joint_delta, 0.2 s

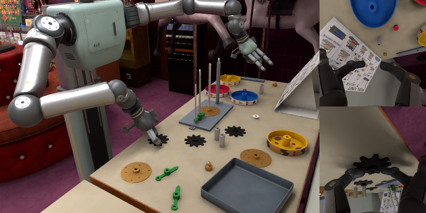R joints 43 47 -65 121 -60 -35 2, 453 -84 807, 30 38 -87, -72 69 6, 33, tips 0 -26 128, 23 103 129, 0 24 131, -23 103 129. L joints 99 59 -101 82 -74 -22 72, 654 517 982, 37 34 -86, -76 64 -8, 31, tips 0 25 129, 23 -102 129, 0 -24 131, -23 -103 129. Torso joints 727. Base. Camera 1003 -802 1385, -54 73 -43, 82 57 -6

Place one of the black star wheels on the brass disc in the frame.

R499500500499502501499492t500504501i500500500m500495500r500500500 L500500500500500500500501t500499501i500500501m500500500r500500500 B500500500
